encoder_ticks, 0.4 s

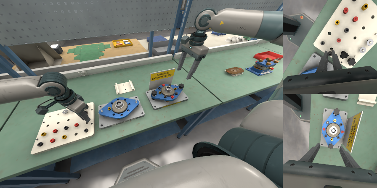R joints 134 67 -124 113 -73 90 -49, 500 -429 194, 0 0 -100, 100 0 0, 84. L joints 96 44 -100 128 89 -82 39, 469 185 46, 0 0 -100, 71 70 0, 17. Torso joints 678. Base. Camera 129 -26 531, 63 -22 -74, -33 -95 0
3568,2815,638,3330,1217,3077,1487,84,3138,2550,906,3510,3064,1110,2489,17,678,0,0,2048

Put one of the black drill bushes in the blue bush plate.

3570,2815,639,3329,1219,3080,1486,84,3165,2398,947,3487,3120,1095,2614,0,675,0,0,2048
